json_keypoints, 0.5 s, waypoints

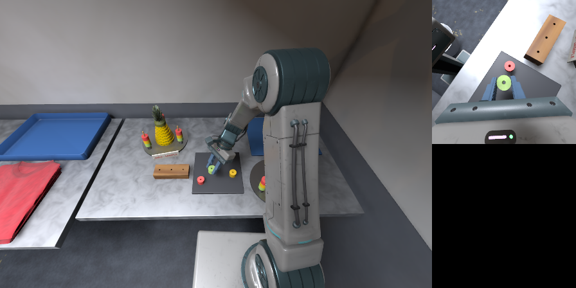R 412 186 98, -31 39 -87, 77 63 0, 29. Base. Camera 2 153 715, 67 3 -75, 4 -100 0
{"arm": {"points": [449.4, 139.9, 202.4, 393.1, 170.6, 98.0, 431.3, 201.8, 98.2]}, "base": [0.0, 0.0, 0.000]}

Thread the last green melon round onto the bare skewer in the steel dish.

{"arm": {"points": [384.5, 43.9, 255.4, 332.8, 80.0, 151.4, 364.8, 103.9, 151.5]}}
